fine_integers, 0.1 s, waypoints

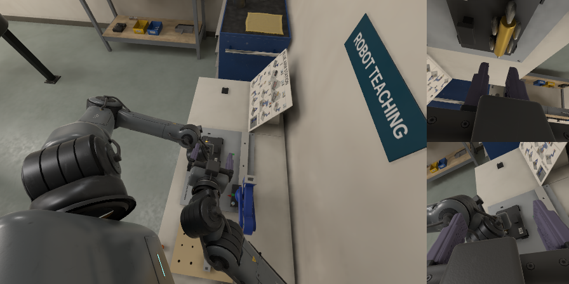R 297 251 1124, 53 73 -42, 73 -65 -20, 94. L 347 422 864, 38 51 -77, -80 60 0, 26. Base. Head 61 61. Camera 191 57 1603, 23 42 -88, 88 -48 0
29725,25138,112364,-21011,-7926,-11947,9400,34660,42202,86352,-11211,22277,4011,2633,0,0,0,10688,10699

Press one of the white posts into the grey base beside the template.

29711,25121,112361,-21017,-7921,-11952,9400,34569,42243,88045,-11152,22267,4114,2633,-24,6,-1,10673,10698
